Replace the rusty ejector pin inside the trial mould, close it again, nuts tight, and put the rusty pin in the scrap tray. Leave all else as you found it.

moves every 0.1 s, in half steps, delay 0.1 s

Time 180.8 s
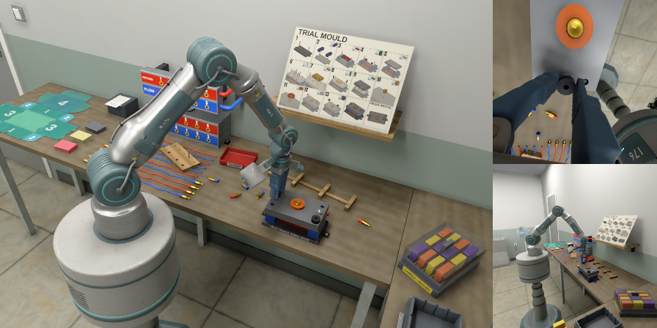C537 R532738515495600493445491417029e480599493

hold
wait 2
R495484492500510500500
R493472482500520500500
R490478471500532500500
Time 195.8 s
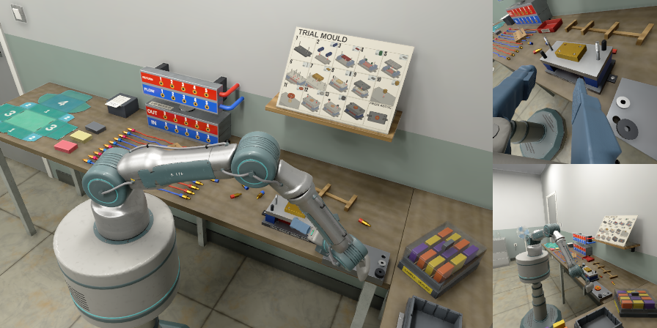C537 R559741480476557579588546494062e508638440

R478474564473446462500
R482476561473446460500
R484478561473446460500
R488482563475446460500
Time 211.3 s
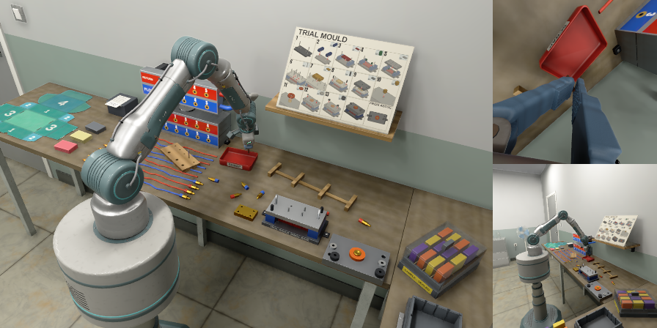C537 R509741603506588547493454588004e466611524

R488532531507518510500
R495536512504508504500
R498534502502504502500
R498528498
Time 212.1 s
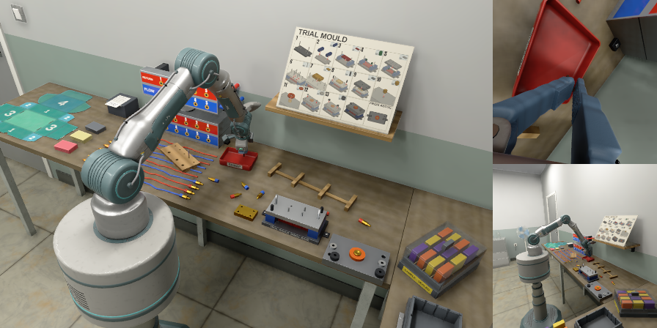C537 R506753611506587550511450586004e466621532

R500498498
R500500498
R500506498
R498508496
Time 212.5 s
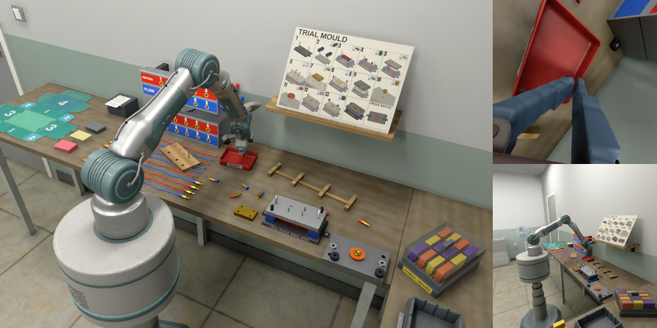C537 R506753611506587550511450586004e466621532

R498510496
R498508498
R498498496
hold
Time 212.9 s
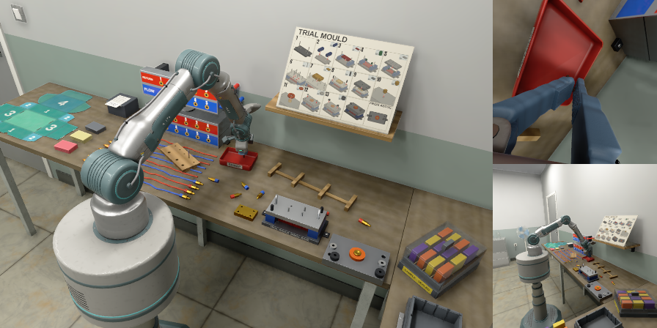C537 R506755611506586550511450586004e467622532

hold
hold
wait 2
R500498498500500500514
hold
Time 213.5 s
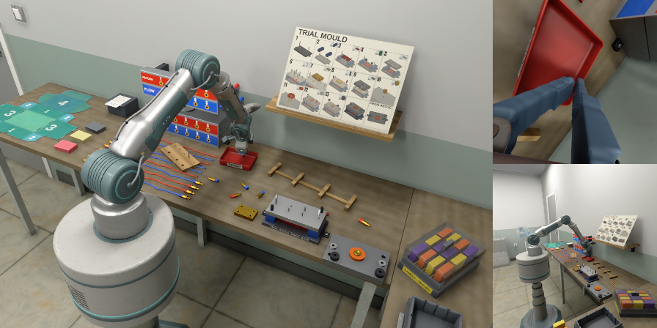C537 R506755611506587550511450586004e467622532

hold
hold
hold
hold
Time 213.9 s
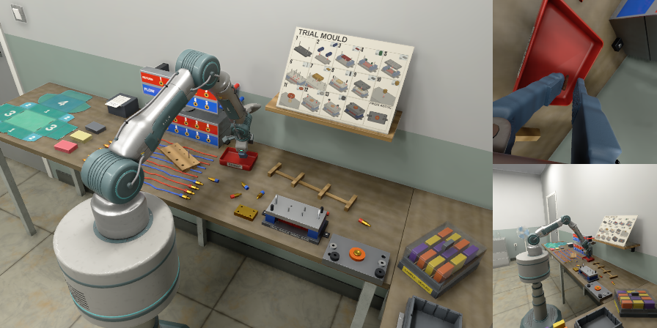C537 R506755611506587549511450586020e467622532

hold
hold
R500498496
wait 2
R498498496
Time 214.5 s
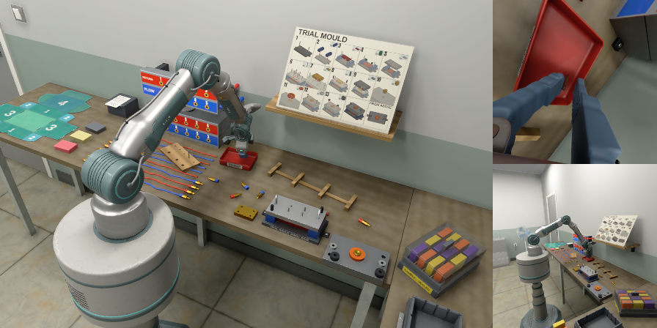C537 R506755611506587549511450586020e467622532

hold
hold
R498474496
R498452494500498500503
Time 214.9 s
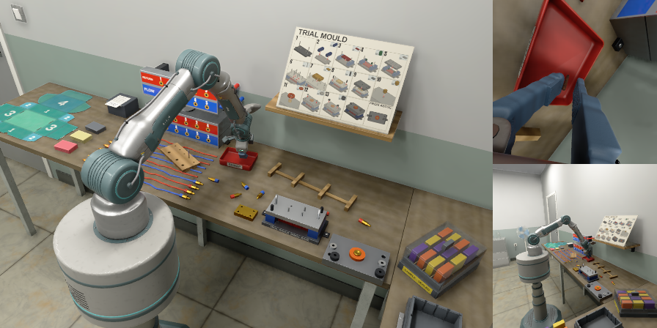C537 R506755611506587549511450586020e467622532

R489448489504494506500
R479460481511488513500
R458466471517472517500
R433468462521456515500
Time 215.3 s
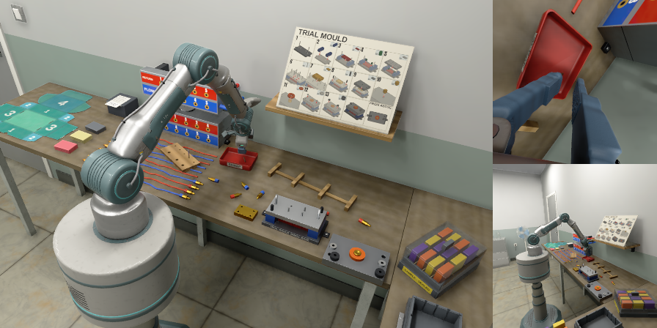C537 R504746609501585553509447585023e466616528

R415472462516446503500
R402480469509440491500
R394488479499436482500
R395494489490438477500
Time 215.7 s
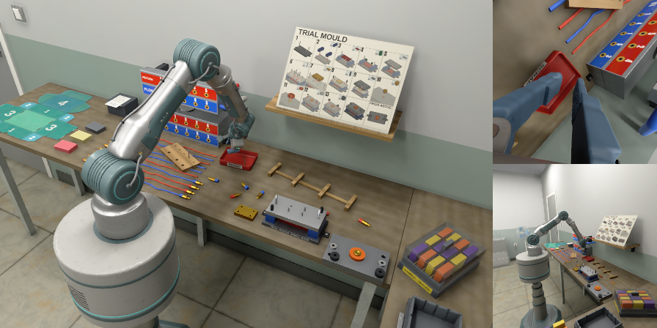C537 R487740602478579557480439576023e466610523

R398496501482444475500
R398500509476450476500
R401502519472456474500
R407504522470460472500
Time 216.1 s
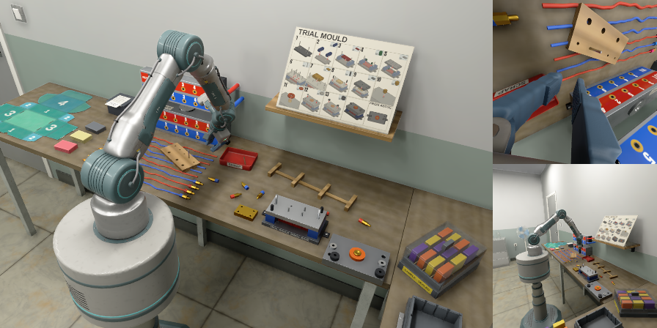C537 R466740603472589537440454566023e453606529

R417508522470462468500
R431510519472468466500
R451514513476474470500
R468518508482482475500
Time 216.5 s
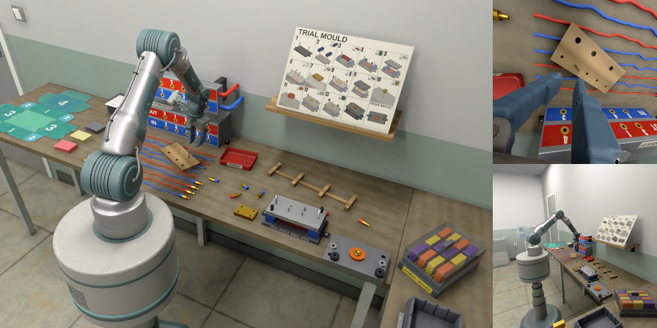C537 R447742608488599510416484552023e436609538

R486522501491490485500
R496522498
R502512496
hold
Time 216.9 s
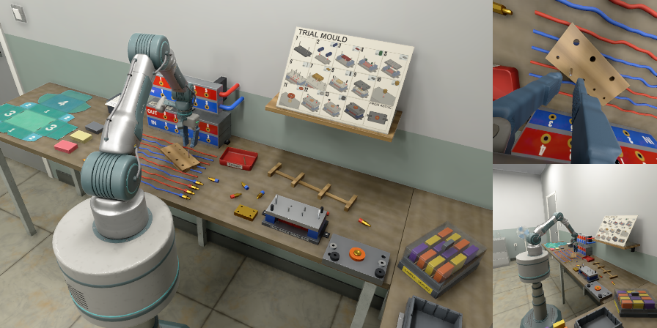C537 R443747610500600500411500545023e430614543

hold
hold
R500498498
hold
hold
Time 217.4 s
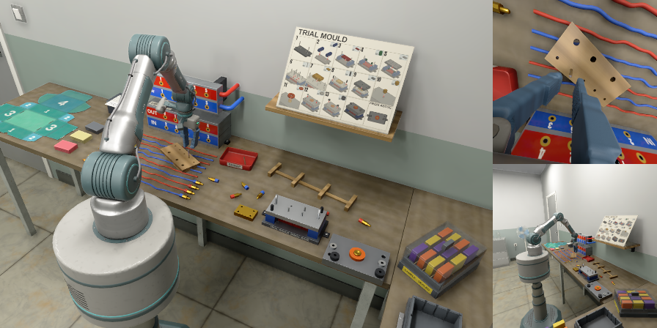C537 R443747610499600500411499545023e430614544

hold
hold
hold
R502496498
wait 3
R503508492
R505518488
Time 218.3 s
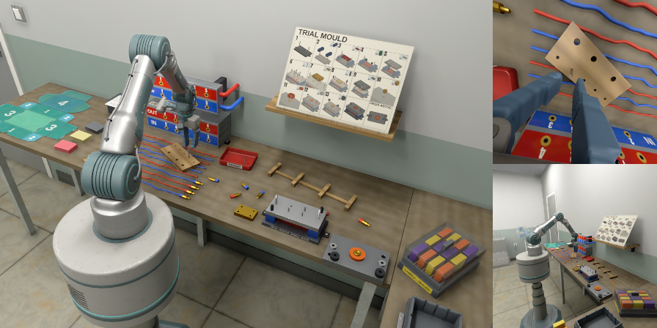C537 R443747610499600500411499545023e430614544

R505526490
R504526494
R502524496
R502520498
